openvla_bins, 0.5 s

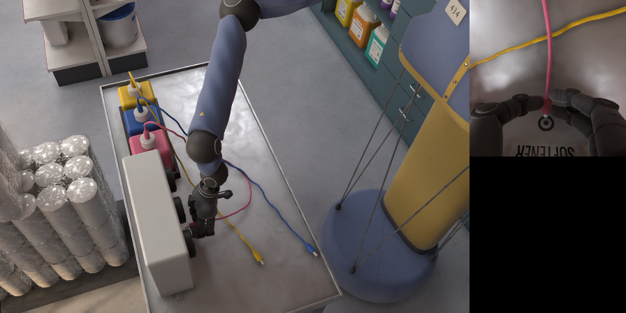R -119 213 1361, -24 64 73, 32 76 -56, 7, tips 0 -17 160, 15 11 160, -15 15 162. Camera 1275, 0 -58 -81

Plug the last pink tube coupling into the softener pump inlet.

121 130 124 128 128 128 0 128 128 128 128 128 128 128 128 128
